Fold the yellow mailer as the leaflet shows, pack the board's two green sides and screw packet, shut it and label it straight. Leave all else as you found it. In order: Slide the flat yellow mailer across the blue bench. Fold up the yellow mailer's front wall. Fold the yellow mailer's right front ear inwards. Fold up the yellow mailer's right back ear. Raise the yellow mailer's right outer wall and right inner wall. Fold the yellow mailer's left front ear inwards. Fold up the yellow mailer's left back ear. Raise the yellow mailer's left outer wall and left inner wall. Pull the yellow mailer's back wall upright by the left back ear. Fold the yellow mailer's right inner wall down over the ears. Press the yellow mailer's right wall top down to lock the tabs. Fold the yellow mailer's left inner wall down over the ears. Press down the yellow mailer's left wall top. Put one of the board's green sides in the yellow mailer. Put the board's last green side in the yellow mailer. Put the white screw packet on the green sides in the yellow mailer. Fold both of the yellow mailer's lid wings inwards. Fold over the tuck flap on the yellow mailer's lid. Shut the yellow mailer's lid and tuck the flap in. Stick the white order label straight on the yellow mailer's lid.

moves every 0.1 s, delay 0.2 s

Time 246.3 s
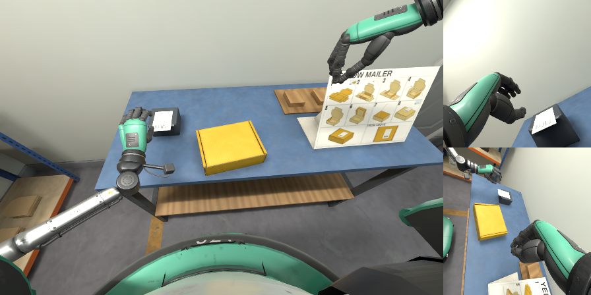C554 R568551341500600500414500550000t515541624i522551626m504550625r487551622l473553609e621540264 L436597347492546588504589454033t515477624i521429625m504429625r487428622l473426609e385575232 E495552

R500489499e496500504 L500488500e514507483
R500481499e494498506 L501481500e523507475
R501479499e493494506 L501478499501500500500e529505474
R501484500e493495505 L500484499e531507475
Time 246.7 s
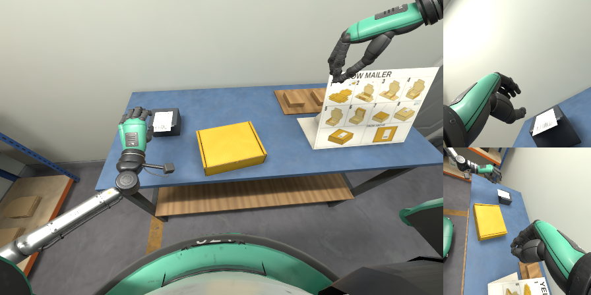C554 R568550341500600500414500550000t515541624i522551626m504550625r487551622l473553609e621541264 L436596348492547588504588454033t515477624i521429625m504429625r487428622l473426609e388578229 E495552

R500493500e494501504 L499493500500500500500e531512478
Re496505503 Le522512486
R499501501
hold
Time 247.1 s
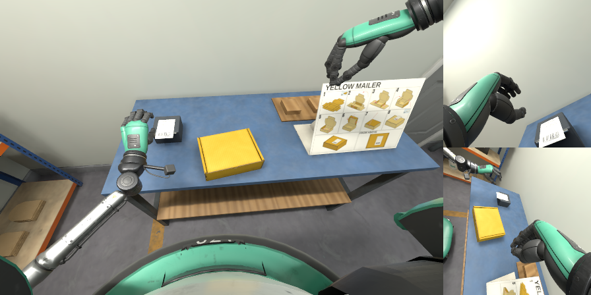C553 R568552343500600500414500550000t515541624i522551626m504550625r487551622l473553609e617548269 L436597350492546588504589454033t515477624i521429625m504429625r487428622l473426609e399589222 E495552

hold
L500499499
Lt500503501i500496502m500499501
Lt500512502i501486503m500491502r500508497l501504499
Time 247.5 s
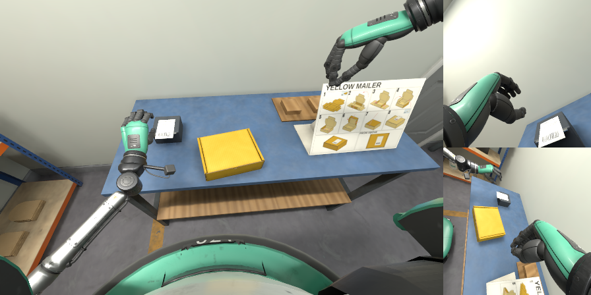C553 R568552343500600500414500550000t515541624i522551626m504550625r487551622l473553609e617549269 L436597350492547588504589454033t515477624i521429625m504429625r487428622l473426609e402591220 E495552

Lt500524501i502478502m501479502r501524481l504519493
Lt501527499i502472498m502472501r502531461l506533475
Lt501524497i502481497m502473499r503523450l505530459
Li501487497r502508463l502516463
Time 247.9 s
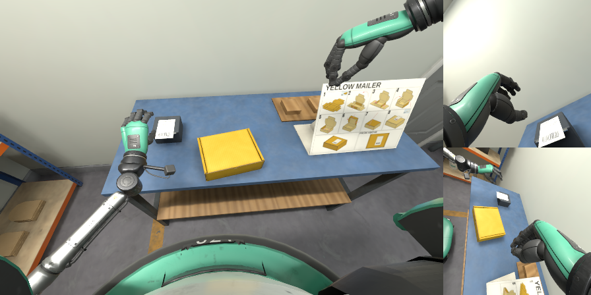C553 R567552343500600500414500550000t515541624i522551626m504550625r487551622l473553609e617549269 L436597349492546588504589454055t514488626i522416628m504420627r487438617l474432608e402591220 E495552

Ll500503476
Lm500498499r500499496l500500490
Lr500500499
Ll501500498 E514495
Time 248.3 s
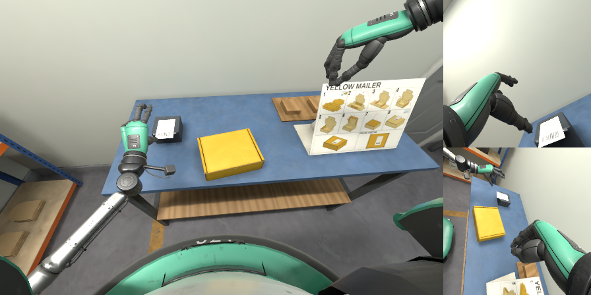C553 R568552343500600500414500550000t515541624i522551626m504550625r487551622l473553609e617549269 L436597349492546588504589454096t515511623i524395625m506394626r490460567l478462565e402591220 E495552

E542484
Ll501499499 E574472
E595464
E595464
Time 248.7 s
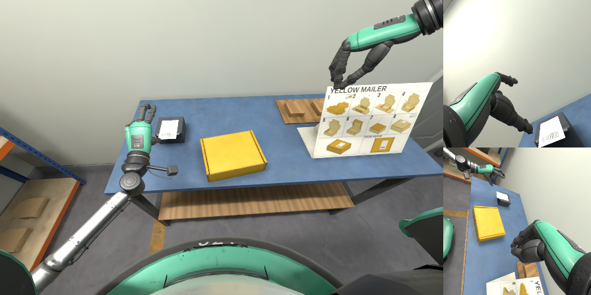C552 R573552339500600500416500554000t515541624i522551626m504550625r487551622l473553609e619549263 L442598352496546588502589454096t516512623i524396625m506394625r490460566l479462561e401591225 E498551

E572472
hold
hold
hold
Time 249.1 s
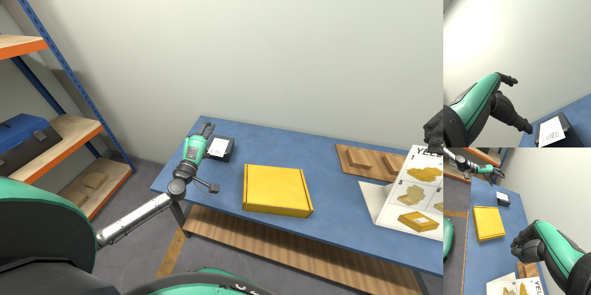C545 R604554307500600500439500579000t515541624i522551626m504550625r487551622l473553609e622551220 L484600362525546585487589456096t516512623i524396625m506394625r490460566l479461560e404593255 E517543

hold
hold
hold
L500502500i500501500m500501500
L500512501t499494502i500506501m500506500
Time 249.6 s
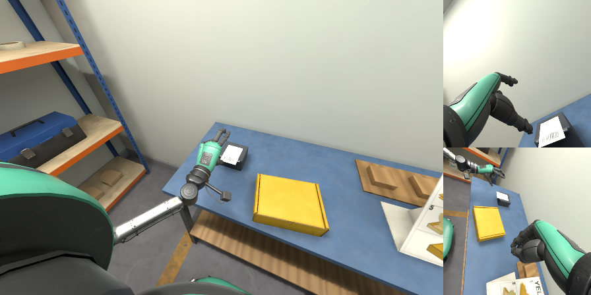C542 R611555295500600500447500585000t515541624i522551626m504550625r487551622l473553609e620552207 L497601362534546582482589457096t516512623i524396625m506394625r490460566l479461560e407594264 E523541

L500524501t499489501i500511500m500512500
L500536501t500489501m500512500
L501542501t500488500m500512500
L501544502t500489500i500506499m500512500
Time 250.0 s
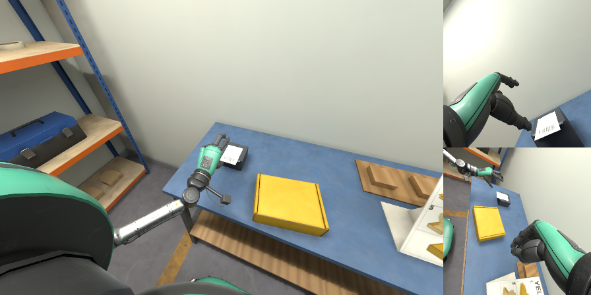C542 R611555295500600500447500585000t515541624i522551626m504550625r487551622l473553609e620552207 L497607363534546582482589457086t515504625i523406627m506402625r490460566l479461560e408595264 E523541

L500543502t500488500i500511500m500512500
L500538501499500500500t500488500i500513500m500512500
L500531501t500489500i500512500m500512500
L500518500t500490500i500511500m500510500
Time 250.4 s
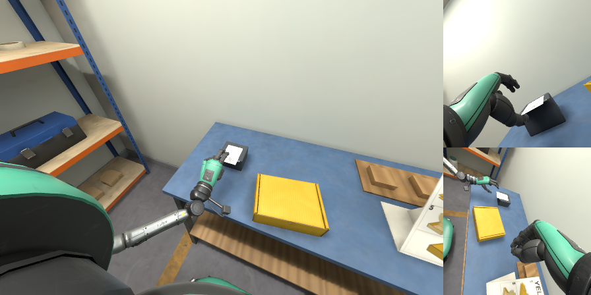C542 R611555295500600500447500585000t515541624i522551626m504550625r487551622l473553609e620552207 L497623363534546582482589458064t515493625i523413625m506415625r490460566l479461560e412596266 E523541

Lt500492500i500505500m500505500
Lt500498500i500505500m500503500
Lt500497500i500502500
L501500502t500495499i500504500m500504499r500500499l500500499
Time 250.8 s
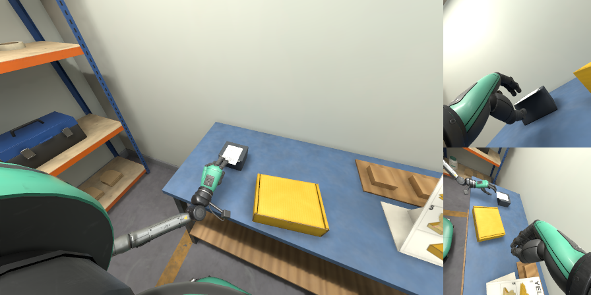C542 R611555295500600500447500585000t515541624i522551626m504550625r487551622l473553609e620552207 L497632363534547582482588457038t515480625i524427625m506427625r490460566l479461560e414597268 E523541

L504502511t500498500i500501500m500501500r499500500
L507504520
L508503522i500499500
L507502518
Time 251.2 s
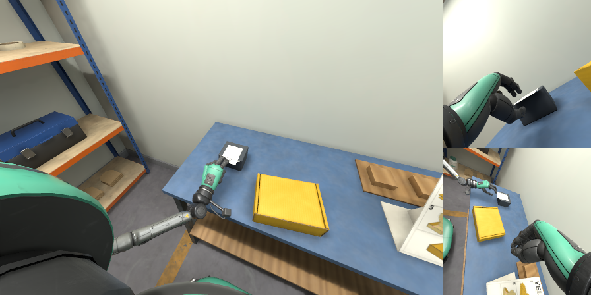C542 R611555295500600500447500585000t515541624i522551626m504550625r487551622l473553609e620552207 L498632366534547582482588457032t515477624i524430625m506430625r490460566l479461559e415598269 E523541

L506501515
L506500513r501500500
L503500508
hold
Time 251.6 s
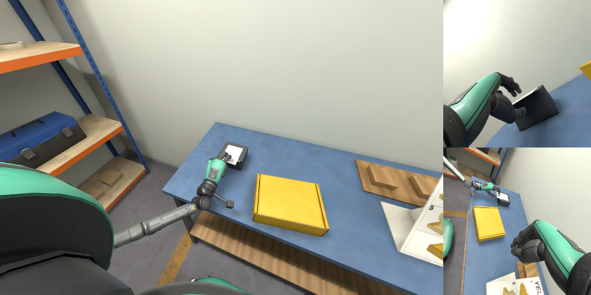C542 R611555295500600500447500585000t515541624i522551626m504550625r487551622l473553609e620552207 L501633374534547582482588457034t515478625i524429625m506429625r490460566l479461559e420599274 E523541

L500500500
L500499500
Lt500496500i500503500m500503500
Lt500494500i500505500m500505500
Lt500494500
Lt500495500i500505500m500505500
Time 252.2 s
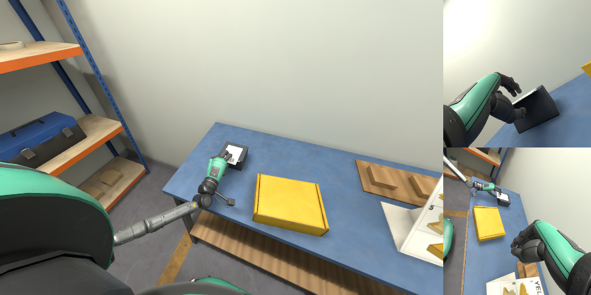C542 R611555295500600500447500585000t515541624i522551626m504550625r487551622l473553609e620552207 L502633375534547582482588457033t515477625i524429625m506430625r491460566l479461559e422599276 E523541

Lt500495500i500505500m500505500
Lt500495500i500505500m500505500
Lt500495500i500505500m500505500
Lt500495500i500505500m500505500
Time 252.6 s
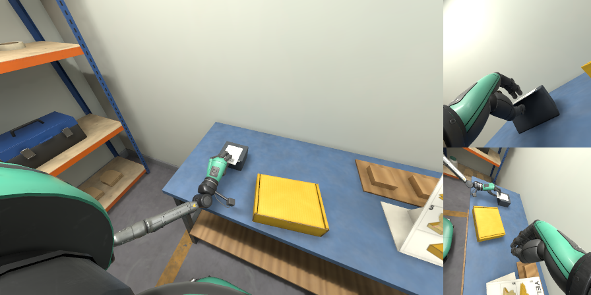C542 R611555295500600500447500585000t515541624i522551626m504550625r487551622l473553609e620552207 L502633375534547582482588457021t515471625i524435625m506435625r491460566l479461559e422599276 E523541

Lt500495500i500505500m500505500
Lt500495500i500505500m500505500
Lt500495500i500505500m500505500
Lt500495500i500506500m500501500
